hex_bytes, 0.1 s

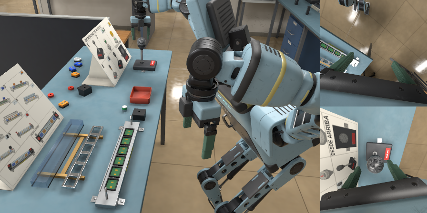R -108 552 1600, -1 100 1, 98 1 20, 76. L 95 430 523, 0 100 0, 28 0 -96, 110. Base. Camera 1604, 1 55 84, 100 -1 0

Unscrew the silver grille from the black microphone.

8028028688008008004E8800800800800800800000800800800
